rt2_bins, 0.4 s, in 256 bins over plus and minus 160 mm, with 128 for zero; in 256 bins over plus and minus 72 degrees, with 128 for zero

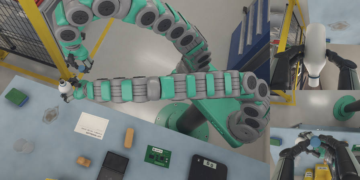R 642 -400 263, 0 0 -100, -67 74 0, 21, tips 0 -20 145, 12 18 147, -12 18 147. L 737 -416 136, 48 -67 -57, 82 58 0, 51, tips 0 35 145, 12 -33 146, -12 -33 146. Camera 737 59 943, -29 -33 -90, -81 58 6

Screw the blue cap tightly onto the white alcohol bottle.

0 128 128 128 128 128 128 243 128 128 129 128 128 128 128 126 128 80 138 127 129 129 124 182 128 128 128 128 128 128 128 128 128
